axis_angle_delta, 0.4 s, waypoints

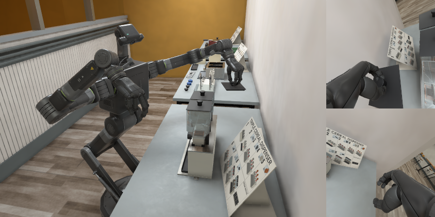R 441 -399 453, 4 -2 -100, 100 -3 4, 36, tips 15 21 124, 24 73 125, 6 73 125, -10 40 66, -21 39 60. L 555 305 386, 1 1 -100, -89 46 0, 15, tips 14 -32 124, 24 -62 125, 6 -63 125, -10 -42 56, -22 -42 51. Base. Camera 1002 -1026 831, -53 75 -40, 83 56 -4

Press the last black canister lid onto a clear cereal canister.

right position: 0.0 0.0 0.0; gripper: 3.6; thumb: 0.0 0.0 0.0; index: 0.0 0.0 0.0; middle: 0.0 0.1 0.0; ring: 0.0 0.1 -0.1; little: 0.0 0.0 0.0
left position: -5.8 -6.4 5.1; rotation: 0.00 0.05 -1.00 11.8; gripper: 0.0; thumb: 0.1 -1.2 -0.3; index: -0.1 0.7 -0.2; middle: 0.0 0.6 -0.3; ring: 0.0 0.1 0.1; little: 0.0 0.0 0.0
base: 0.0 0.0 0.0
